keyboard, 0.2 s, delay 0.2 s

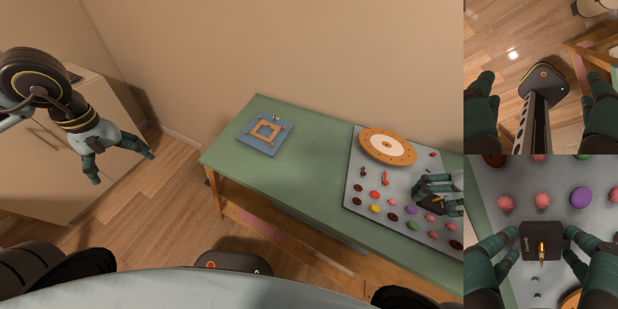R 571 423 160, 0 100 0, -83 0 56, 59, tips 19 -36 131, 19 39 132, -19 39 131, -19 -39 132. L -285 334 228, 0 100 0, 83 0 56, 112, tips 19 66 131, 19 -66 131, -19 -66 131, -19 66 131. Base. Camera 456, 0 80 61, 100 0 0

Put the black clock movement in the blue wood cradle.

R> x7 thumb 0 -3 -1 index 0 3 -1 middle 0 -2 0 ring 0 2 0
